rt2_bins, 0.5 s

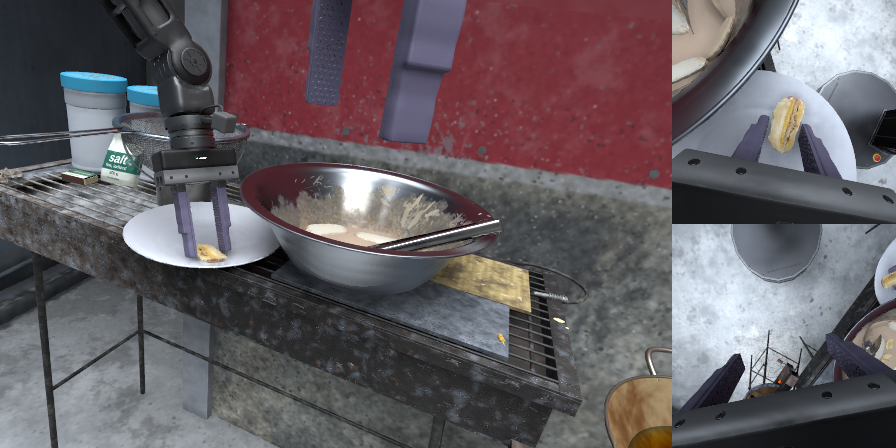R 459 -55 1153, 0 0 -100, 0 100 0, 110. L 416 284 882, 12 -36 -93, -96 -28 -1, 42. Camera 337 -301 1179, 41 83 -38, 91 -38 14

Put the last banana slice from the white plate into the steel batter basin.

0 128 128 128 128 128 128 0 128 128 128 128 127 128 172
